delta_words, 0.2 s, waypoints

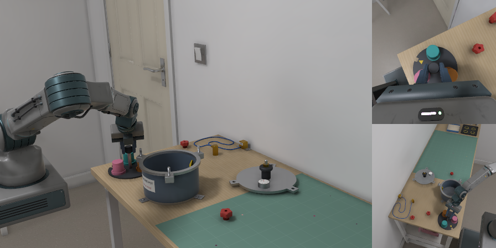R -237 563 1465, -9 87 49, 98 0 18, 27. Camera 645, -2 31 95, 100 5 0

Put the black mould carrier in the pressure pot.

R right 2 up 24 near 2 tipaway 0 close 10
